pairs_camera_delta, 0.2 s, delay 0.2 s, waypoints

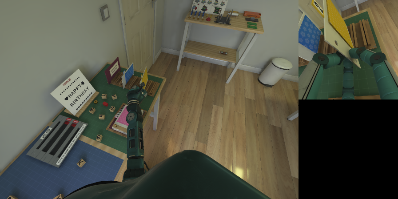R -52 -56 849, 22 -39 89, 47 85 25, 0, tips 0 -5 152, 8 5 151, -5 3 151. Base. Head -52 52. Camera 737, 0 -62 -78

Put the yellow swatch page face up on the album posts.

position x=-16 y=+33 z=-46 rotation rx=-6.9 ry=+8.3 rz=-24.5 grip=+44 thumb thumb_x=+0 thumb_y=+31 thumb_z=-24 index index_x=-36 index_y=-21 index_z=-35 middle middle_x=+34 middle_y=-19 middle_z=-36 | base forward=+0 left=+0 turn_left=+0.0 | head pan=+0.5 tilt=-0.2
